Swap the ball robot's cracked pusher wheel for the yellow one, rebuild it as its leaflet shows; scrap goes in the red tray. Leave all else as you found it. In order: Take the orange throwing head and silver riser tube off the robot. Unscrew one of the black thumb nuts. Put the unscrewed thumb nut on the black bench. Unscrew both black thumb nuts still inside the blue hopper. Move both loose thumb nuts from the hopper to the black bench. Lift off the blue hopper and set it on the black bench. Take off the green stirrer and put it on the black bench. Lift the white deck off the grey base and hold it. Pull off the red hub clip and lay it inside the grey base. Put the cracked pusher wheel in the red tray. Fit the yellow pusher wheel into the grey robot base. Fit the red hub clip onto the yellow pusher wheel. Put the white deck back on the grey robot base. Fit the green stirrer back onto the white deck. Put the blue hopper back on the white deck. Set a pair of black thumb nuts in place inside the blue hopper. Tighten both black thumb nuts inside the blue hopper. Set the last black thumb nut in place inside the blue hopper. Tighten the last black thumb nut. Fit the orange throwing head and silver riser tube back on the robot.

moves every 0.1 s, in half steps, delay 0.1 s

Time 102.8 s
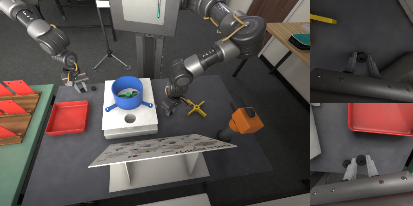C554 R406658380500600500409500458025e362555405 L529665351500600501423500437026e578561360

R474532521499518502500e474540525
R489526509e491528507
R497518503e496514501
R501508498500500500500
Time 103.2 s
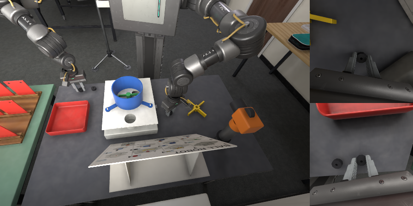C554 R400664385499600500404499472025e356562410 L529665351500600500423500437026e578560360

hold
hold
R500500500
hold
R500500500500500500517 L500502500500500500516
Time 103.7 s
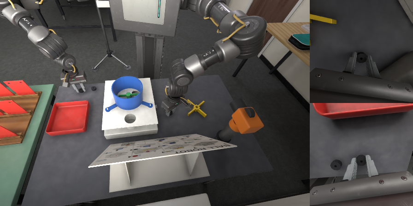C554 R400665385499600500404500472025e356562410 L529665351500600500423500437026e578560360

hold
hold
hold
hold
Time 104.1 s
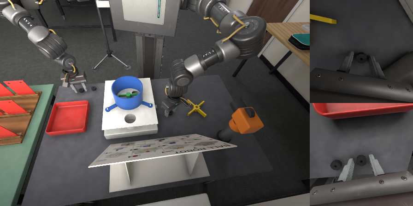C554 R400665385500600500404500472042e356562410 L529666351500600500423500437042e578561360

hold
R500494500 L499494502
R500484500 L500488500
R500468500 L500476500500502500500
R500448500 L497462501
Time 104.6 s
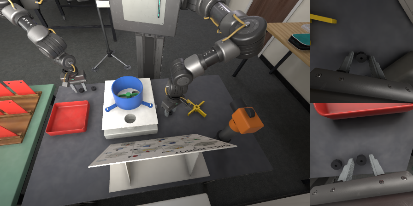C554 R400664385500600500404500472042e356562410 L529665351500600500422500437042e578560360

R502444501 L485442499500510500500
R501452503 L468424500500520500500e477438500
R499472502 L450410498500530500500
L439402498500536500500
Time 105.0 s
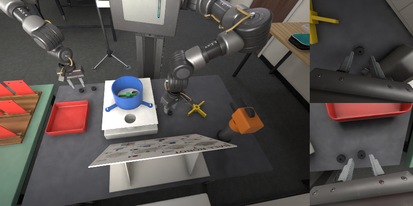C554 R401655385500600500404500472042e355556412 L527655351499600500419500442042e577553360

L433396498500540500500
L433396498500542500500
L433394498500542500500
L433396498500542500500
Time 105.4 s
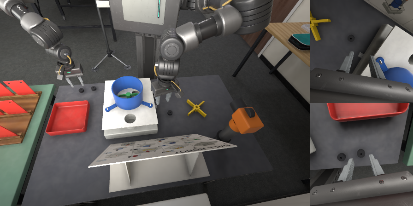C554 R400653385500600500404500472042e355555412 L515636350500600500407500464042e569539361

L433396498500542500500e441422524
L431394497500542500500
L435404499500542500500
L441420499500542500500
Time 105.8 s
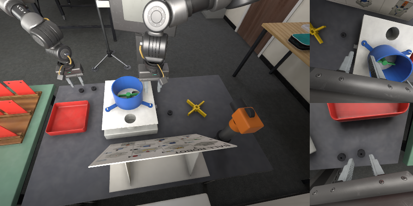C554 R400653385499600500404500472042e355555412 L502616350500600500400500491042e558524366

L452452498500542500500
L463488498500542500500
L477526498500542500500
L488558498500540500500
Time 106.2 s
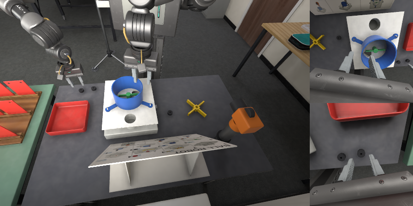C554 R400653385500600500404500472042e355555412 L492605350500600500402500519042e549517369

L496568499500534500500
L499558502500524500500
L500534500500514500500
L499514502
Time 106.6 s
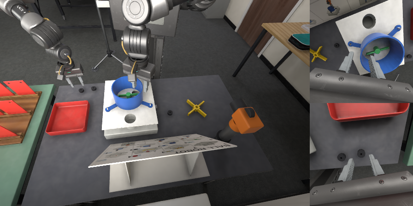C554 R400653385500600500404500472042e355555412 L490616349500600500409500540042e545523367

hold
hold
hold
L503504499500500500492
